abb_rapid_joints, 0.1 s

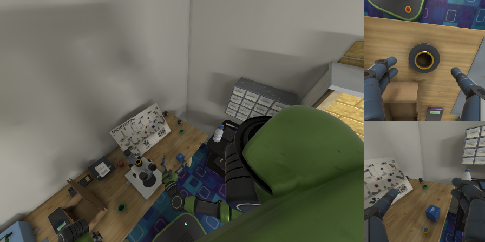R joints -41 -30 107 79 47 19, 415 -220 975, 71 -71 -4, -71 -71 0, 102, tips 0 -60 145, 12 59 146, -12 59 147. L joints 12 -16 109 -40 -95 -89, 331 348 831, 0 0 -100, -27 96 0, 102, tips 0 60 145, 12 -59 147, -12 -59 147. Torso joints 702. Base. Camera 95 -47 1707, 55 -40 -73, -59 -81 0
T_ROB_R: MoveAbsJ [-40.6,-30.3,106.6,79.0,46.6,18.7], vmax, fine, tool0;
T_ROB_R: g_MoveTo 102.0;
T_ROB_R: Set_thumb [0.0,-60.2,145.4];
T_ROB_R: Set_index [11.5,58.9,146.4];
T_ROB_R: Set_middle [-11.5,58.9,146.8];
T_ROB_L: MoveAbsJ [12.4,-16.2,109.4,-40.2,-94.5,-89.5], vmax, fine, tool0;
T_ROB_L: g_MoveTo 102.2;
T_ROB_L: Set_thumb [0.0,60.3,145.4];
T_ROB_L: Set_index [11.5,-59.2,146.6];
T_ROB_L: Set_middle [-11.5,-58.8,146.8];
Set_torso [701.6];
Set_base [0.0,0.0,0.0];

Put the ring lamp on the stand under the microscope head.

T_ROB_R: g_MoveTo 102.3;
T_ROB_R: Set_thumb [0.0,-59.7,145.3];
T_ROB_R: Set_index [11.5,58.6,146.2];
T_ROB_R: Set_middle [-11.5,58.5,146.7];
T_ROB_L: MoveAbsJ [12.2,-15.9,105.4,-40.0,-91.8,-86.9], vmax, fine, tool0;
T_ROB_L: g_MoveTo 101.9;
T_ROB_L: Set_thumb [0.0,59.9,145.9];
T_ROB_L: Set_index [11.5,-59.1,146.8];
T_ROB_L: Set_middle [-11.5,-58.9,147.0];
